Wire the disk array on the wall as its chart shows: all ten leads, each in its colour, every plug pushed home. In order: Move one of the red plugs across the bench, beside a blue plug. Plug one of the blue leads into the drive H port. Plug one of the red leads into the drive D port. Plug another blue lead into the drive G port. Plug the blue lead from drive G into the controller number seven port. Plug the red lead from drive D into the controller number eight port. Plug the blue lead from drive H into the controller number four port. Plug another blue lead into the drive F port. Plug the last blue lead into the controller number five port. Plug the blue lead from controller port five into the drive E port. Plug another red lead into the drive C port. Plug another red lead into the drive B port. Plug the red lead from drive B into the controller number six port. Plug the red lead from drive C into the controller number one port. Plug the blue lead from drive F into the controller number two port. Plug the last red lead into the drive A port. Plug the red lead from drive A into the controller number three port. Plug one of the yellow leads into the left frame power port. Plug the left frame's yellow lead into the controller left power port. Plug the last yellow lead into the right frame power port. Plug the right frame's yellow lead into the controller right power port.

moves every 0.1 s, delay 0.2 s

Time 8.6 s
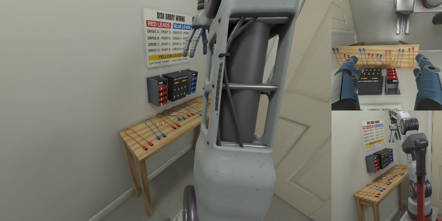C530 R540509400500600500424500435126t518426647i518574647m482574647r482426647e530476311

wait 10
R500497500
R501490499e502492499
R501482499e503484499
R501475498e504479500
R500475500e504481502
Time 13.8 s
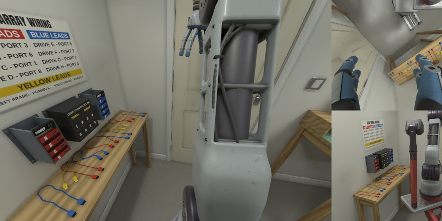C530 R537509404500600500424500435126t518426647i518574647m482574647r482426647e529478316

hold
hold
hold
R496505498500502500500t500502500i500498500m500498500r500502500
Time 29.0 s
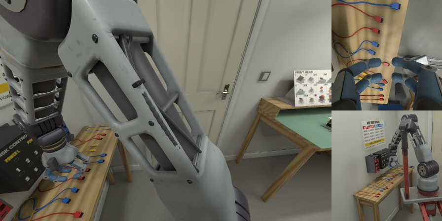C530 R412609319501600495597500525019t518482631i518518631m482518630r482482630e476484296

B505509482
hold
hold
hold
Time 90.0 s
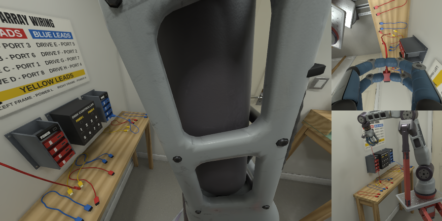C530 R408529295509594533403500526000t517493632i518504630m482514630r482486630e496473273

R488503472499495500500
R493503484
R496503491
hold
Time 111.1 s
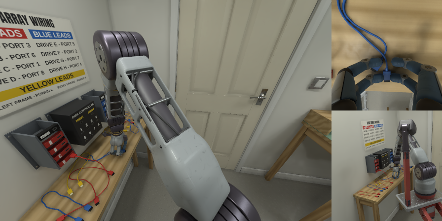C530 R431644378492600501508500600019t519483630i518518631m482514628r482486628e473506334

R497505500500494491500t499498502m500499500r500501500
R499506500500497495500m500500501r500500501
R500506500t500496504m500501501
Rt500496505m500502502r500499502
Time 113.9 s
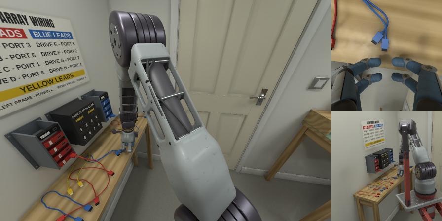C530 R446638377486599501499499600020t519482631i518518631m482518631r482482631e485498333

R485502498499497506500
R474504497499494510500
R467506496499493513500
R468509497499494512500
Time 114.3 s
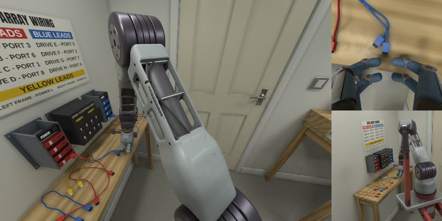C530 R442638377481598499496500600020t519482631i518518631m482518631r482482631e484499334

R475510499499496509500
R484508500499498505500
R492506500
hold
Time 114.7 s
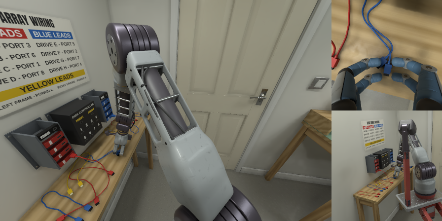C530 R429642376467594496489500599020t519482631i518518631m482518631r482482631e480503337

hold
hold
Rt500503500i500496500m500497500r500503501
Rt500504500i500495500m500495500r500504501
Rt500504500i500495500m500495500r500504501
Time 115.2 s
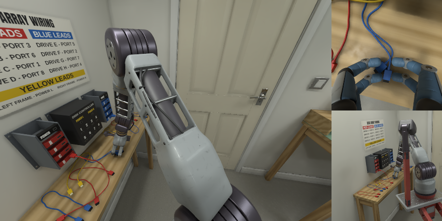C530 R428643376466594496489500599020t519482631i518518631m482518631r482483630e479504337

Rt500499500i500499500m500499500r500500501
Rt500505496i500491494m500489494r500510495
Rt500513490i500480485m500478484r500521485
Rt500519486i500472477m500469475r500530476
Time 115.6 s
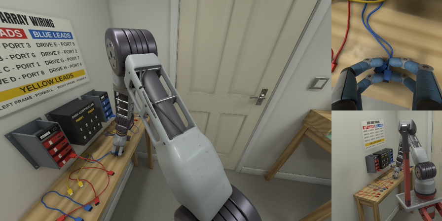C530 R428643376466594496489500599010t519486630i518512629m482515631r482486630e479504337

Rt500512492i500482487m500471477r500528478
R502500502t499508496i500486491m500475482r500524483
R504497505t499504499i500491495m500480487r500519488
R509495511500500497500t499500500i500497498m500486492r500514492
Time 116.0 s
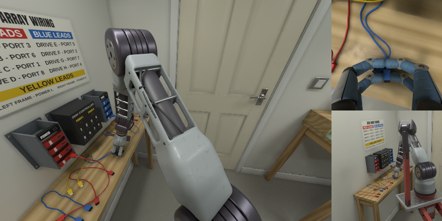C530 R428643376466594496489500599000t519492625i518504625m482514630r482486629e480504337

R513494518501500493500t500494505i500509505m500498501r500502501
R515499521501500489500
R513505518502500486500m500497500r500503501
R509509512502500487500t500499501
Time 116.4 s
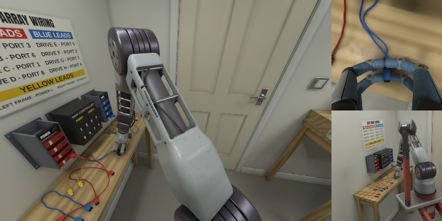C530 R433641381472596496489500599002t518489629i518507628m482514631r482486631e481504338

R504507507502500491500
Rm500497499
R500504501500500498500t500501500i500499500r500504499
Rm500496499
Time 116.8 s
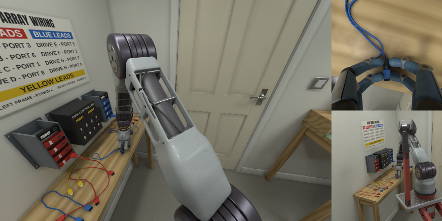C530 R436643386487599498489500599010t518487631i518513631m482513631r482486632e478507339

Rr500505498
hold
Rm500496498r500506498
Rr500507498
hold
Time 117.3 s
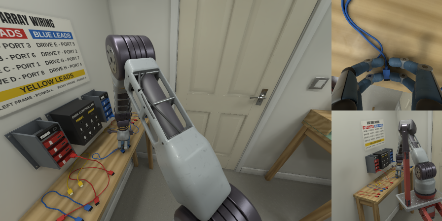C530 R436644386489599498489500599008t518488631i518512630m482513631r482486631e478507339

Rr500508498
R500500500500500500500
Rm500495498
Rr500508497
hold
R500500500500500500500m500494497r500508496
hold
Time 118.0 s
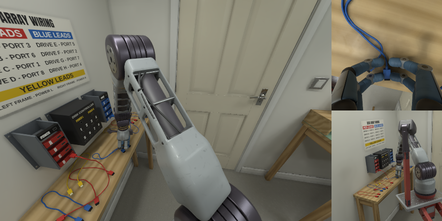C530 R436643386489599499489500599008t518488631i518512630m482514631r482487632e478507339

Rm500493497r500509496
hold
Rm500492496r500509495
R500501499t500496499i500504500m500496496r500505495
R500503499500499501500t500494499i500507500m500499496r500501495
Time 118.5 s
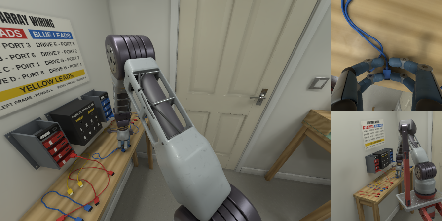C530 R436643386489599499489500599008t518488631i518512630m482514632r482487632e478507339

R500503499t500494500m500500496r500500496
R500502499500499499500m500501497r500499497
R498500499500497496500m500501499r500498499
R497500499501493493500m500502500r500497500
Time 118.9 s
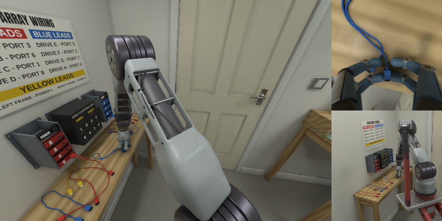C530 R436644386488599498488500599020t518482630i518518630m482515628r482486628e478507339

R497501498502489491500m500503502r500496502
R497503498503487490500m500503503r500497503
R497504497502489491500
R498505498502493494500
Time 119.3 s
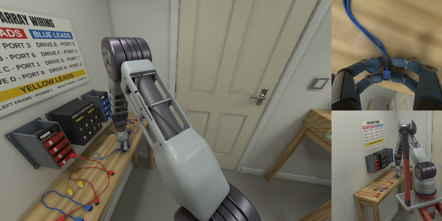C530 R436644385499600499477500597021t518482630i518519631m482517629r482483629e473509338

R500505499501497497500
R501505499t500498503
R501505500500500499500t500497504
Rt501496505
